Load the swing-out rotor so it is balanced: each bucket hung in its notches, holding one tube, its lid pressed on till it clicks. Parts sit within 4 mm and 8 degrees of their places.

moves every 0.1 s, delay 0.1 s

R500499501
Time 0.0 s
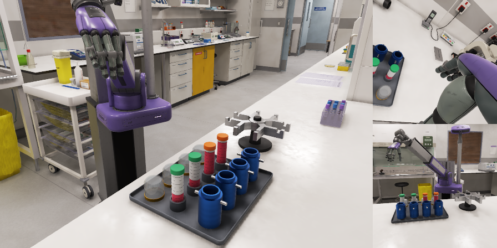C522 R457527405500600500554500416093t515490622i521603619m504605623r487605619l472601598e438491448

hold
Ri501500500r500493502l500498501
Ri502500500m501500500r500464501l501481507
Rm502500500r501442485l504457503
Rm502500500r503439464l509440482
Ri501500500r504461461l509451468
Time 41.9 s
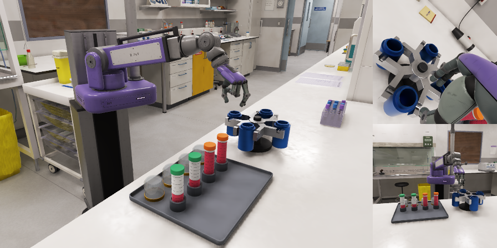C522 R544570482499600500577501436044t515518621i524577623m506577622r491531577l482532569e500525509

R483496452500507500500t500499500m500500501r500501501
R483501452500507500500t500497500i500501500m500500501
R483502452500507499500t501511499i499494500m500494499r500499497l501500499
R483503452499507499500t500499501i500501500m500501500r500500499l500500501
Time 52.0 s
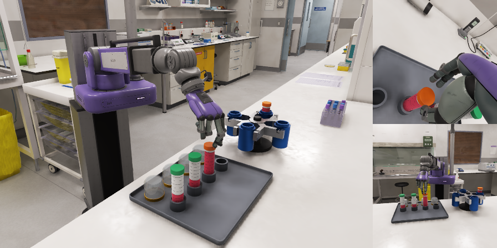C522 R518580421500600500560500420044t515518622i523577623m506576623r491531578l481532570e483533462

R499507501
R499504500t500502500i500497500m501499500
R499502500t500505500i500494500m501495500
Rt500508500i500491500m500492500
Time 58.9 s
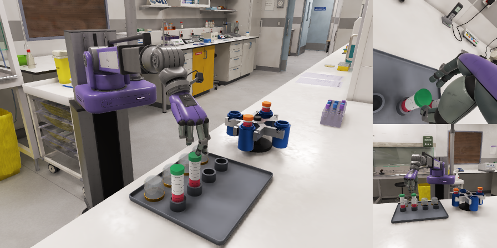C522 R506577406500600500549500413044t514518622i524577623m506577623r491531579l482532570e477529450

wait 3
R499499501
hold
hold
R500504501
R500510502
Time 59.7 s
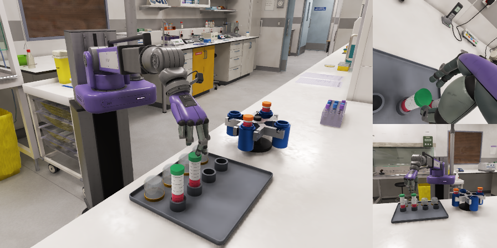C522 R506577406500600500549500413044t514518622i524577623m506577623r491531579l482532570e477529450

R500512501
R499511500
R499508500
R499504501t501501500i500493500m501498500
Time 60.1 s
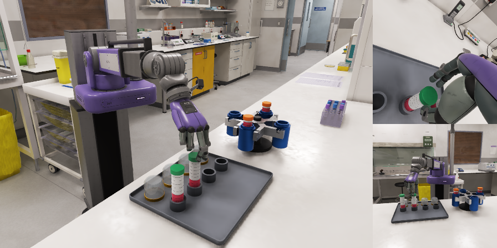C522 R507582406500600500549500413044t514518622i524577623m506577623r491531579l482532570e477534450

R499501501t501505500i500490500m501495500
Rt500508500i500490499m500491500
R499500500t500511500i500493499m500495500
Rt500503500m500495500
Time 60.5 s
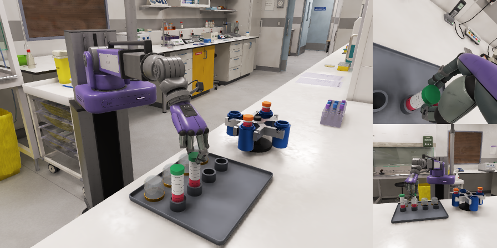C522 R507583406500600500549500413033t515522622i524569623m507572623r491531579l482532570e477535450

Rt501500500m500499500
Rt501504498i499496499m500496498r500499497l500500499
R499498501t501510497i499494499m500495498r500499496l501499496
R499489501t501512497i499494499
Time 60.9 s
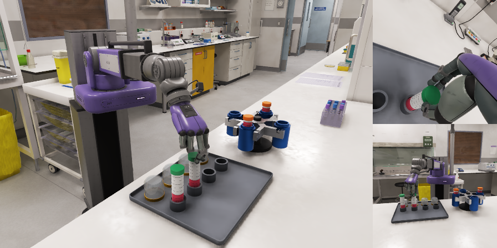C522 R507583406500600500549500413028t515524622i524566623m506568622r491531578l482532569e477535450

R499478500t501512497i499493499m500495499r500499496l502499496
R499466501500501500500t501513497m499494499r500499496l502500496
R501457502500502500500i499492499r500499496l501500496
R509455509500503500500r500499496l501499496
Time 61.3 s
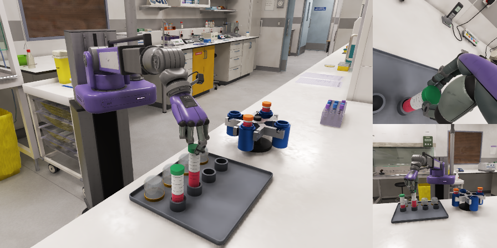C522 R507572406500600500548500412027t515525622i524566623m506568623r492530573l484531564e478524451

R519459517500504500500m500494498r500499496l500499496
R528470524500505500500r500499496
R535480529500505500500r500499496l500500498
R538488531500505500500r500499496l500501498
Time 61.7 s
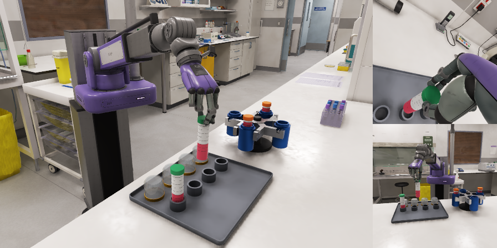C522 R517557414500600500542500409026t515525622i524565623m506568623r492529569l484530559e489512459

R539492533501505500500
R538494532500505500500r500500496
R538495532500506500500
R539495533500505499500
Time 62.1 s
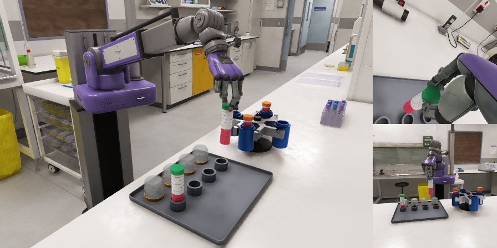C522 R532554426499600500536500407026t515525622i524565623m506568623r492528566l483531557e502511468

R539494533501505499500
R539494533501505500500
R538494532500505500500
R538494532500505500500
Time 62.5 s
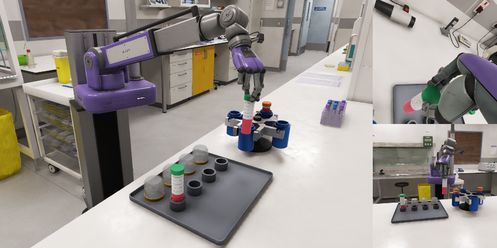C522 R550552440500600500528500404026t515525622i524565623m506568623r492528565l483531557e519509480

R538495532500505499500
R539495532500505499500
R538496532501505500500
R537498531501505500500
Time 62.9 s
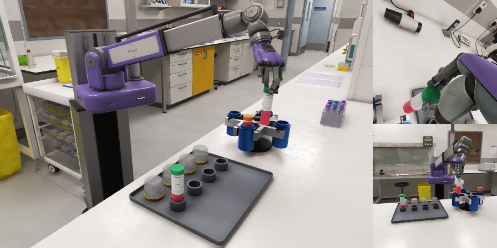C522 R570550455500600500519500402026t515525622i524565623m506568623r492528565l483531557e541506494

R534501529500505499500
R525506522500503500500
R516510514500502500500
R506507506
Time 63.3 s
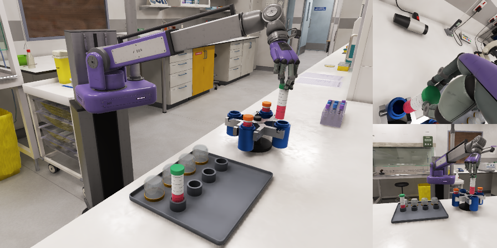C522 R583552466499600500513500401026t515525622i524565623m506568623r492528565l483531557e554509503

hold
R498498500
hold
hold
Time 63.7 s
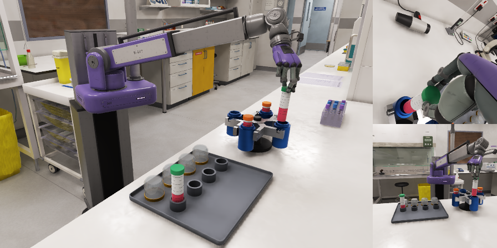C522 R584554466500600500512500401026t515525622i524565623m506568623r492528565l483531557e554509503

hold
hold
hold
R498498500
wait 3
R499501499500501498500
R500503499500501497500
R500506500500500498500
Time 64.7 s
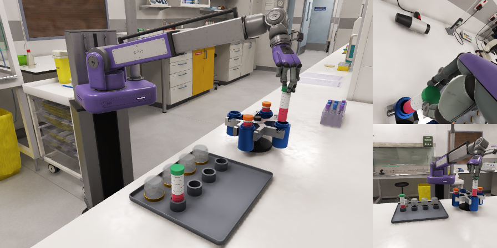C522 R584554466501600500511500401026t515525622i524565623m506568623r492528565l483531557e554509503

R499510500
R498520500
R498529500t500513497r500501498
R499534500
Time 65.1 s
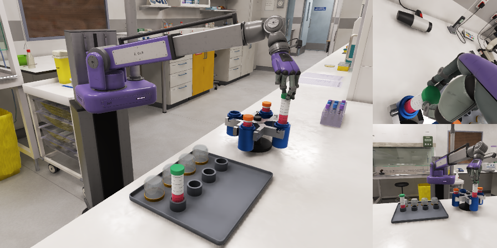C522 R585561466502600500512500401026t515525622i524565623m506568623r492528565l483531557e553514503

R499535500
R498528500
R498519500
R499509500
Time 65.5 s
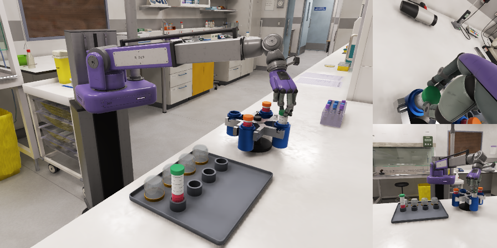C522 R585576466502600500512500401026t514525622i524565623m506568623r492529565l483531557e553529503

hold
hold
R498499501t501507498i499496499m500497499r500500499
Rt501500500i500499500m500499500r500500501l501500500
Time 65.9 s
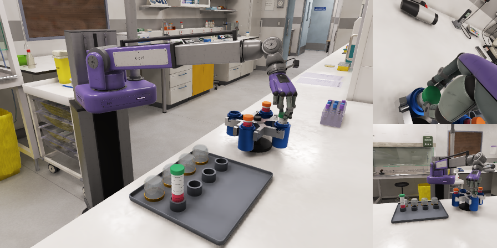C522 R585577466503600500512499401026t514525622i524565623m506568623r492529565l483531557e553529503

R499498500t500499500i500501500m500501500r499500500l500500499
R499497500i500501500r500500499l499500500
R498488500t500499500i500501500m500501500r500500499l500500501
R496476498i500501500m500501500l500500501
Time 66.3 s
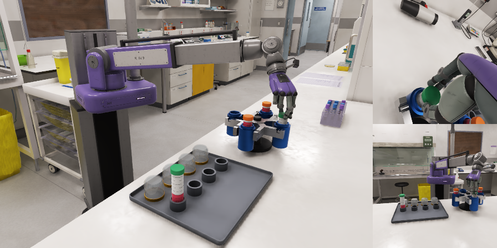C522 R585575466502600500512500401030t514523622i524567623m506569623r492529565l482531556e553527503

R489467491t500495500i500505500m500505500r500500501
R479465483t500493500i500512500m500508500r500501505l500500505
R468474474t501495500i500511500r500501506l500499507
R461487467t501499500i500507499l500500506
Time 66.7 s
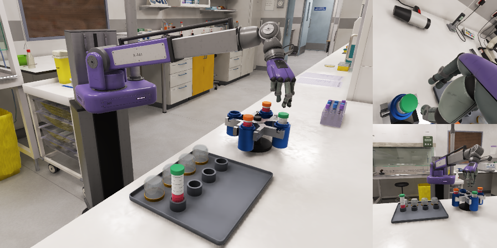C522 R576562459503600500512500401044t514517622i524577624m506576623r492529569l482531561e545517497

R458498464r499500503l500501508
R457503464i500499499r499501503
R458504465500500501500r499501503l500501506
R457504464r500501503
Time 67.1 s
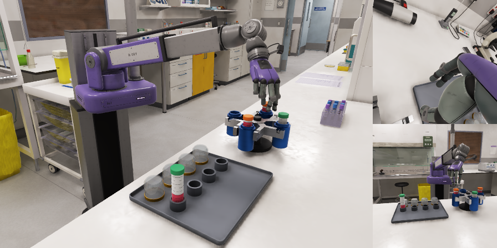C522 R558563444502600500512500401044t515518622i524578623m506577623r491530574l482531567e529517484

R458505464r500501503
R457505463l500501502
R458504464r500500501
R457505464
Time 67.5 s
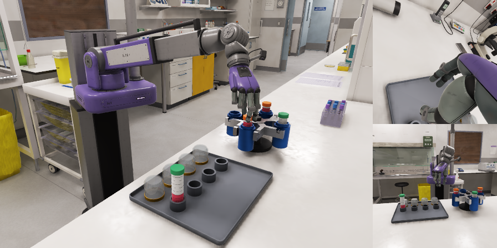C522 R540565428502600501512500401044t515518622i524577623m506577623r491531578l481532570e513520472

R457505464499500501500
R457505464
R458504464
R457504464
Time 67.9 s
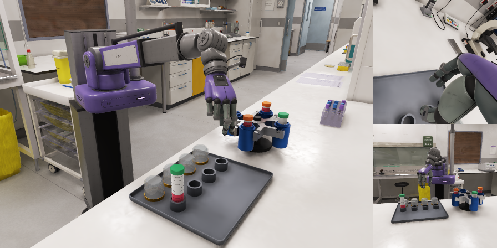C522 R522568413501600500512500401044t515518622i524577623m506577623r491531578l481532570e498522459

R457504464
R458506464
R460508466500501501500
R462510469
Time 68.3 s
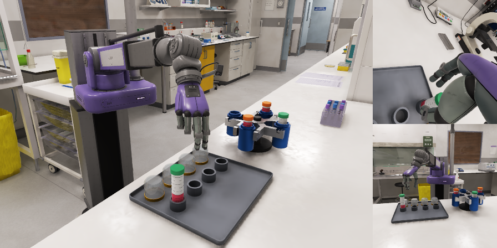C522 R506570399501600500512500401044t515518622i524577623m506577623r491531578l481532570e487524449

R471513477
R482514486
R492508494
R497502499
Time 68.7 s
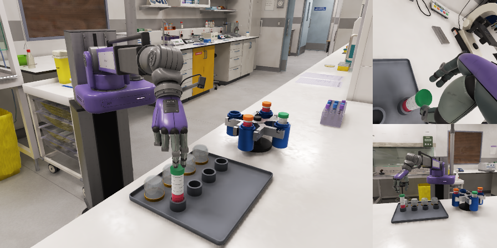C522 R495576390500600501511501401044t515518622i524577623m506577623r491531578l481532570e476529440

hold
R499499501
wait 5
R500505501
R500511501
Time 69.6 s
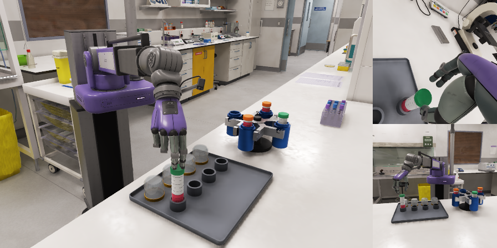C522 R495577391500600500511500401044t515518622i524577623m506577623r491531578l481532570e477530440

R500513501
R499511501
R499508501
R499504500t500501500i500498500m500498500
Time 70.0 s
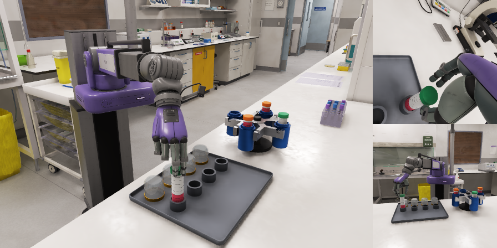C522 R495582391500600500511500401044t515518622i524577623m506577623r491531578l481532570e477534440

R499501500t500505500i500495500m500494500
R499500501t500508500i500491500m500491500
Rt500511500i500490500m500494500
Rt500504500i500495500m500494500
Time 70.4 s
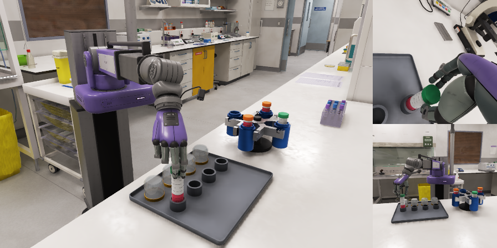C522 R495583391500600500511500401035t515522622i524573623m506572623r491531578l481532570e477535440

Rt500499500i499497500m500498500
Rt500504498m500496498r500500499l501500500
R499498500t501511497i499496499m500495498r500499496l501500497
R499489500t501515496i499495499m500494498l502499496
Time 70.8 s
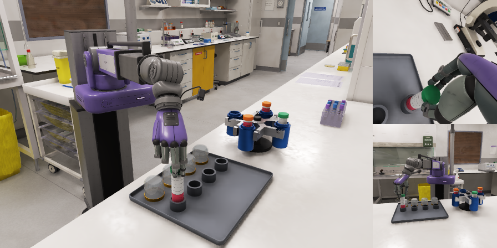C522 R496583391500600500511500401029t515524622i524568623m506568623r491531578l482532570e477535440

R499477501r500499496
R499464502t501514496i499493499m500492498r500499496l502500496
R501455504r500499496l502500496
R506454514r500499496
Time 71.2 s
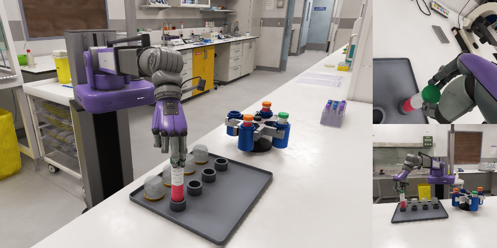C522 R496574391500600500511500401027t515526622i523568623m506569623r492530574l483531566e477527440

R512460527r500499496l501499496
R517471538
R520481544m500492497r500499496l500500497
R521490547r500499496l500500498
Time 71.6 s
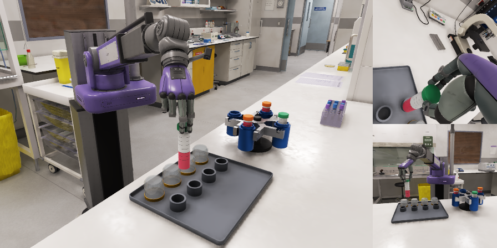C522 R502557403500600500511500401027t515526622i524568623m506568623r492529569l484530560e483512453

R522494548
R522495548r500500496l500500498
R523495549
R523496548
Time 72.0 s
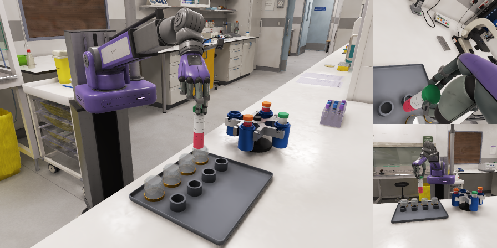C522 R512554424500600500511500401027t515526622i524568623m506568623r492528566l483530557e491511472

R522496548
R522496548
R522495548t500513496r500501498
R523495548
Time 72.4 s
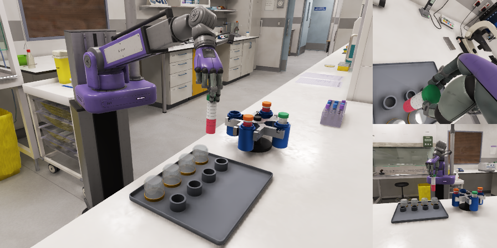C522 R523553444500600500511500401027t515526622i524568623m506568623r492528565l483531556e499510490

R523495548
R522496548
R522496548
R522496548
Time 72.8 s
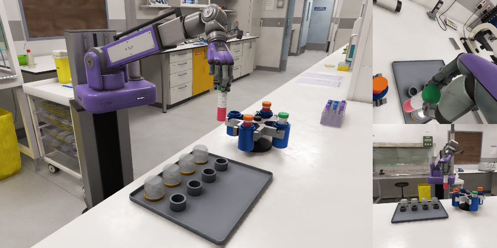C522 R533551465500600499511499401027t515526622i523567623m506568623r492529564l483531556e507509507

R522496547
R521498545
R520502543
R515507532
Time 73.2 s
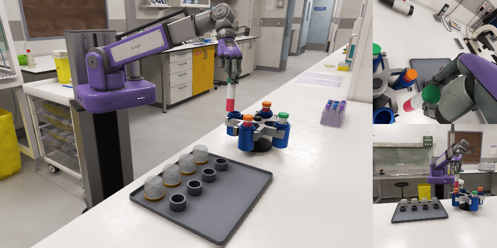C522 R542550483500600500511500401027t515526622i523567623m506568623r492529564l483531556e513508519

R509510520
R504508509
R500503503500499500500
R499499500
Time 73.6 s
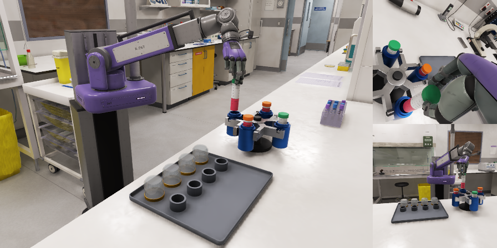C522 R548554493500600500511500401027t515526622i523567623m506568623r492529564l483531556e518511528

hold
hold
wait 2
R498499499
hold
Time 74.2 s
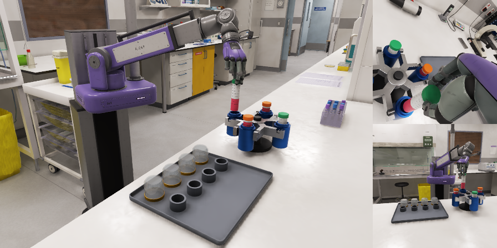C522 R548554493500600500512500401027t515526622i523567623m506568623r492529564l483531556e517511527

hold
hold
R500501500501500499500
R501504500
R500507499500500499500
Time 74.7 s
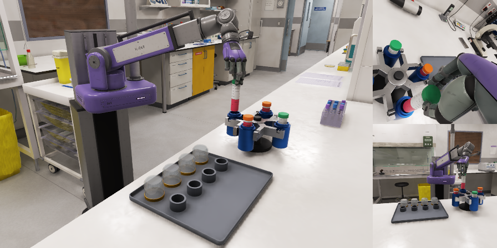C522 R548555493501600500512500401027t515526622i523567623m506568623r492529564l483531556e517512527

R499511499
R499520500
R499529500
R499535500
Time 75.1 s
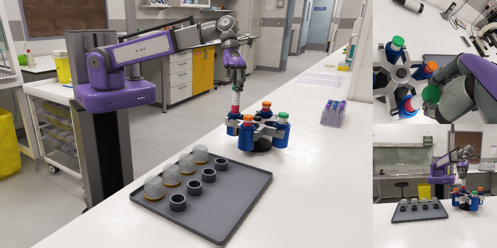C522 R548564492501600500512500401027t515526622i523567623m506568623r492529564l483531556e517519527

R498535500
R498528500
R499518500
R499509500
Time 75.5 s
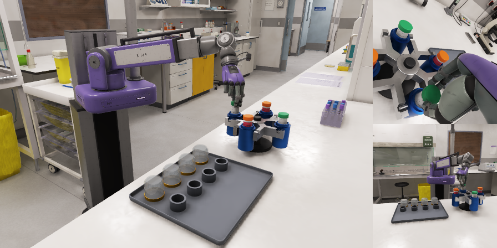C522 R548576493501600500512500401027t515526622i523567623m506568623r492529564l483531556e517529527

hold
hold
Rt501510498i500495499m499494498
Rt500503500i500498500m500498500
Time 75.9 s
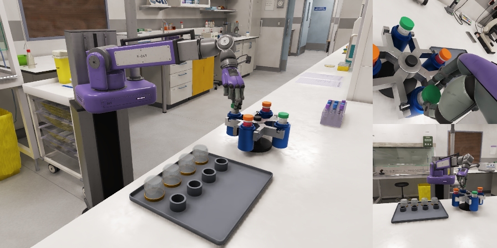C522 R548577493501600500512500401027t515526622i523567623m506568623r492529564l483531556e517530527

Rt500499500i500501500m500501500r500500501
R499497499r500500501
R499489499i500501500m500501500r500500499
R497480498t500499500i500501500m500501500r500500499
R491472491t500497500i500503500m500503500
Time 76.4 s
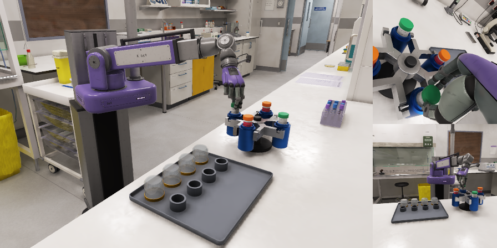C522 R548574492501600500512500401031t515524622i524569623m506570623r493529564l483531556e516526527

R484470481t500499500i500501500m500501500r500500501
R477483471t500497500i500505500m500504500r499501506l500500502
R472500464t500494500i500508500m500506500l500500508
R470513462t500491500i500510500m500510500l500500506
